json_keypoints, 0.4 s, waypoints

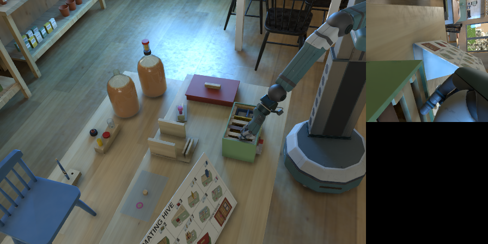R 562 -606 940, -10 -62 -78, 99 -16 0, 11, tips 16 27 124, 16 63 125, 6 44 63. Base. Camera 1512 -626 2065, -65 -17 -74, -16 98 -8
{"arm": {"points": [574.6, -532.3, 1033.3, 546.6, -604.0, 939.9, 577.7, -609.0, 939.8], "thumb": [15.8, 27.2, 123.9], "index": [15.6, 63.2, 125.4], "middle": [6.5, 44.1, 63.4]}, "base": [0.0, 0.0, 0.000]}

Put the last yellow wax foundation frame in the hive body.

{"arm": {"points": [575.1, -531.9, 1039.3, 547.1, -603.5, 945.9, 578.7, -608.6, 945.7], "thumb": [15.8, 28.2, 123.9], "index": [14.7, 65.4, 125.3], "middle": [6.4, 44.1, 63.3]}}
